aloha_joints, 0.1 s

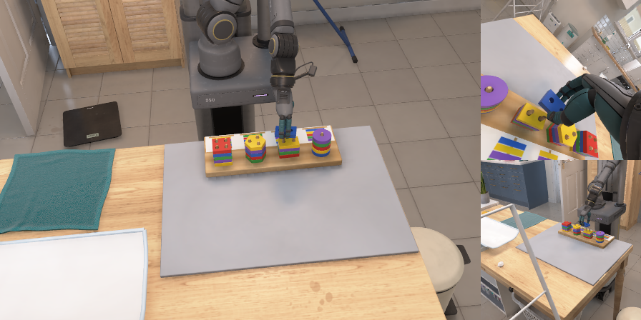R joints -107 32 -84 129 22 19 26, 427 154 887, 1 0 -100, 98 -20 1, 29, tips 12 17 104, 18 59 105, 4 59 105. Torso joints 492. Base. Camera 1455 -11 1813, -71 3 -70, 9 99 -5
[-1.876, 0.567, -1.463, 2.250, 0.381, 0.328, 0.458, 0.36, 0.012, 0.017, 0.104, 0.018, 0.059, 0.105, 0.004, 0.059, 0.105, 0.492, 0.000, 0.000, 0.000]

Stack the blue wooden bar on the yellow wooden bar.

[-1.912, 0.453, -1.453, 2.310, 0.331, 0.234, 0.354, 0.18, 0.013, 0.031, 0.101, 0.017, 0.051, 0.103, 0.004, 0.053, 0.104, 0.492, 0.000, 0.000, 0.000]
